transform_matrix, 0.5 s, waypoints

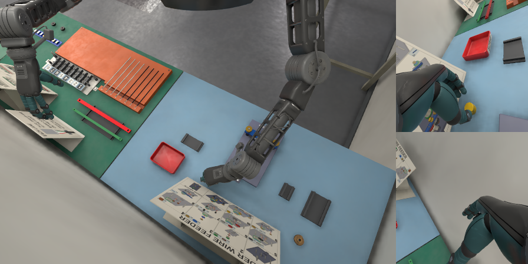R 405 -467 411, 0 0 -100, 100 0 0, 96, tips 15 -12 123, 21 106 124, 4 106 125, -13 107 122. L 552 29 52, 0 0 -100, -16 99 0, 34, tips 15 -22 124, 23 -71 125, 7 -72 125, -10 -40 66. Base. Camera 751 64 974, -40 -12 -91, -6 99 -10
right matrix: -0.001 1.000 0.000 0.405 1.000 0.001 -0.001 -0.467 -0.001 0.000 -1.000 0.411; gripper: 0.096; thumb: 0.015 -0.012 0.123; index: 0.021 0.106 0.124; middle: 0.004 0.106 0.125; ring: -0.013 0.107 0.122
left matrix: -0.987 -0.161 0.004 0.552 -0.161 0.987 0.002 0.029 -0.004 0.002 -1.000 0.052; gripper: 0.034; thumb: 0.015 -0.022 0.124; index: 0.023 -0.071 0.125; middle: 0.007 -0.072 0.125; ring: -0.010 -0.040 0.066
base: 0.000 0.000 0.000

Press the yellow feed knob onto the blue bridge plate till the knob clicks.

right matrix: -0.001 1.000 0.000 0.405 1.000 0.001 0.000 -0.467 0.000 0.000 -1.000 0.411
left matrix: -0.986 -0.168 0.010 0.553 -0.168 0.986 0.003 0.029 -0.011 0.002 -1.000 0.042; gripper: 0.035; thumb: 0.016 -0.022 0.124; ring: -0.010 -0.040 0.065
